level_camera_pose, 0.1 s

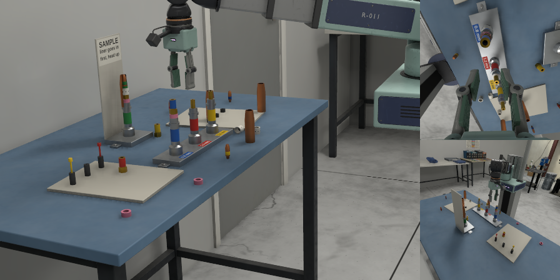R -85 358 1670, 0 100 0, -78 0 62, 35. Camera 1388, -1 29 96, 100 5 0
R479590668500600500422500562035

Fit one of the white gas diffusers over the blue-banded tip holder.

R488591682500600500415500553035
